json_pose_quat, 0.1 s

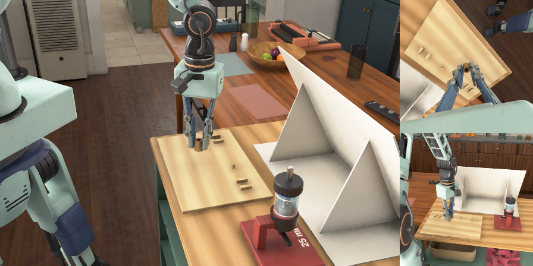R 359 282 72, 0 1 -100, -96 -26 0, 19. Base. Camera 770 -431 566, -43 75 -50, 87 50 1
{"arm": {"position": [0.359, 0.282, 0.072], "rotation": [0.001, -0.795, 0.607, 0.003], "gripper": 0.019}, "base": [0.000, 0.000, 0.000]}

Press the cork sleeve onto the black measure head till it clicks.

{"arm": {"position": [0.359, 0.282, 0.095], "rotation": [-0.001, -0.795, 0.606, 0.003], "gripper": 0.010}}
